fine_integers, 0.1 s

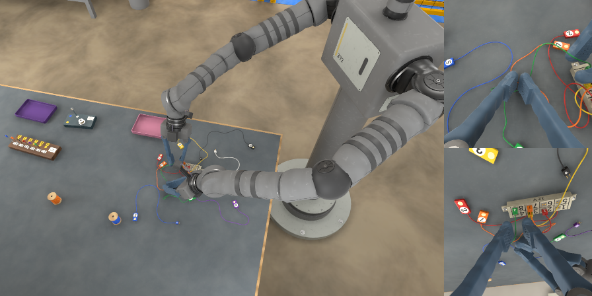R 729 9 46, 22 35 -91, -85 52 0, 14. L 778 85 20, 58 -46 -67, -75 -62 -23, 2. Camera 730 610 1016, -16 -52 -84, -95 31 -2
72882,903,4567,-13437,24032,2874,1450,77819,8485,1977,24242,-12905,12043,212

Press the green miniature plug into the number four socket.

72859,867,4466,-12785,24341,2732,1150,77814,8466,1926,24243,-12907,12035,615
